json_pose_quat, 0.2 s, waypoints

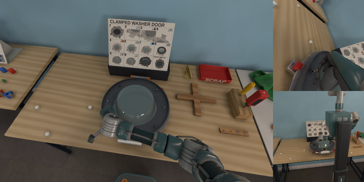R 403 189 901, 20 -13 -97, 71 70 5, 1, tips 18 34 106, 19 56 108, 6 43 70, -10 41 63, -21 39 57. Base. Camera 124 8 1603, 56 7 -82, 13 -99 0
{"arm": {"position": [0.403, 0.189, 0.901], "rotation": [0.118, 0.386, 0.915, -0.023], "gripper": 0.001, "thumb": [0.018, 0.034, 0.106], "index": [0.019, 0.056, 0.108], "middle": [0.006, 0.043, 0.070], "ring": [-0.010, 0.041, 0.063], "little": [-0.021, 0.039, 0.057]}, "base": [0.000, 0.000, 0.000]}

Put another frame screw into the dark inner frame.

{"arm": {"position": [0.404, 0.189, 0.895], "gripper": 0.000, "index": [0.019, 0.054, 0.107]}}
